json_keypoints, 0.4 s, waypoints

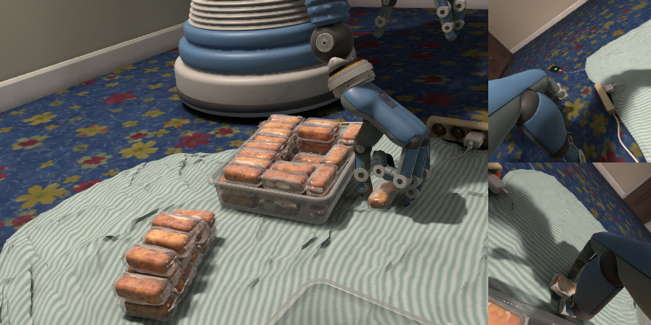R 556 -562 29, -8 -17 -98, 100 -7 -7, 31, tips 26 35 198, 27 114 200, 11 70 120, -19 64 106. L 498 -96 240, 0 0 -100, -100 0 0, 154, tips 26 17 196, 37 -167 198, 7 -168 200, -22 -169 194. Camera 761 -1420 546, -47 76 -45, 87 48 -9
{"right": {"points": [565.8, -542.1, 147.2, 531.1, -560.6, 31.0, 581.9, -564.1, 27.6], "thumb": [26.5, 35.0, 198.1], "index": [26.9, 114.0, 199.6], "middle": [11.0, 69.7, 119.8], "ring": [-18.6, 64.5, 106.4]}, "left": {"points": [498.3, -96.3, 360.5, 411.3, -96.1, 240.7, 584.9, -96.1, 240.3], "thumb": [26.4, 17.3, 196.4], "index": [37.1, -167.1, 198.5], "middle": [7.1, -167.7, 199.6], "ring": [-22.1, -168.5, 193.7]}}

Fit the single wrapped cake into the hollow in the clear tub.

{"right": {"points": [564.9, -541.8, 145.5, 539.2, -561.0, 28.8, 570.7, -563.2, 26.5], "thumb": [26.5, 50.0, 198.1], "index": [28.5, 101.6, 199.7], "middle": [10.9, 69.8, 120.0], "ring": [-18.6, 64.3, 106.2]}, "left": {"points": [498.2, -96.1, 360.6, 411.3, -96.1, 240.7, 584.9, -96.0, 240.5]}}
